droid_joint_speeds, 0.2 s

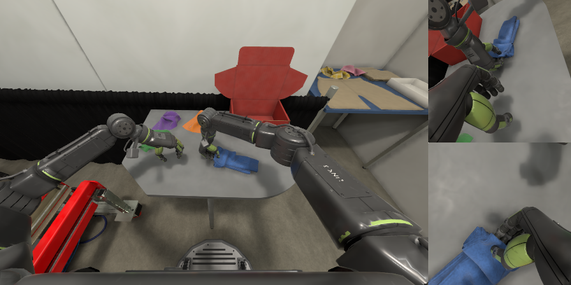R joints 75 1 -90 56 78 -81 -29, 511 -9 802, -6 -60 -80, 8 79 -60, 7, tips 16 37 123, 21 60 125, 4 59 125, -12 56 122, -28 57 110. L joints 51 54 -53 106 86 -66 -27, 453 177 878, 0 0 -100, -37 93 0, 41, tips 15 -19 124, 21 -75 125, 4 -75 125, -13 -75 122, -28 -77 109. Torso joints 393. Base. Head 0 48. Camera 102 2 1360, 67 0 -74, 0 -100 0

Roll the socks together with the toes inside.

[0.00, 0.00, 0.00, 0.00, 0.00, 0.00, 0.00, 1.00, 0.000, 0.000, 0.000, 0.002, -0.006, 0.001, 0.000, -0.006, -0.001, 0.001, -0.010, 0.000, 0.000, -0.006, 0.000, 0.00, 0.00, 0.00, 0.00, 0.00, 0.00, 0.00, 0.57, 0.000, 0.000, 0.000, 0.000, 0.000, 0.000, 0.000, 0.000, 0.000, 0.000, 0.000, 0.000, 0.000, 0.000, 0.000, 0.000, 0.000, 0.000, 0.00, 0.00, 0.00]
